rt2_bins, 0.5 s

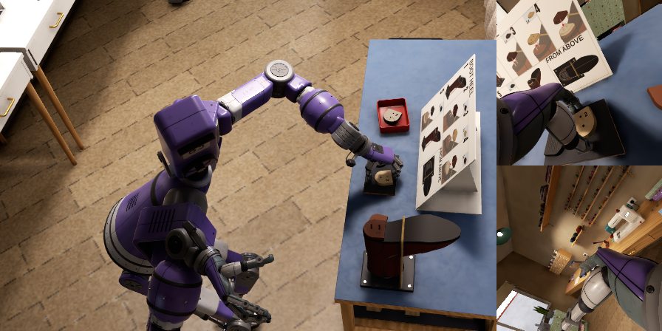R 379 -430 553, 100 0 7, 1 -99 -11, 96, tips 15 -12 123, 21 106 124, 4 106 125, -13 107 122. L 601 252 29, 0 -2 -100, -99 -14 1, 65, tips 15 -7 125, 23 -87 126, 6 -87 125, -10 -40 66. Base. Camera 627 -1033 1711, -22 60 -77, 98 13 -17

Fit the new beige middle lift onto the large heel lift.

0 128 128 128 128 128 128 0 128 128 128 128 128 128 128 128 128 128 128 128 128 128 123 128 128 128 114 128 124 128 128 132 128 128 133 129 128 128 127 128 128 128
